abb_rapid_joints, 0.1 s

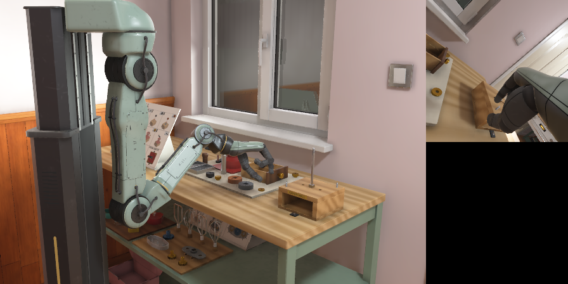R joints -50 -9 136 -36 -70 19, 462 269 117, 51 0 -86, 80 36 48, 16, tips 19 32 149, 20 80 150, 8 53 90, -14 49 80. Torso joints 576. Base. Camera 440 -1189 573, -11 97 -23, 99 11 0
MoveAbsJ [-50.4,-8.9,136.3,-35.7,-70.0,18.6], vmax, fine, tool0;
g_MoveTo 15.8;
Set_thumb [19.0,31.5,148.5];
Set_index [20.2,80.2,149.6];
Set_middle [8.0,52.6,89.9];
Set_ring [-13.7,48.6,80.0];
Set_torso [575.9];
Set_base [0.0,0.0,0.0];

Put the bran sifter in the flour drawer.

MoveAbsJ [-53.5,-10.1,136.5,-32.0,-66.9,12.9], vmax, fine, tool0;
g_MoveTo 16.1;
Set_thumb [19.1,31.3,148.6];
Set_index [19.7,80.6,149.6];
Set_middle [7.8,52.5,89.2];
Set_ring [-13.7,48.6,80.2];
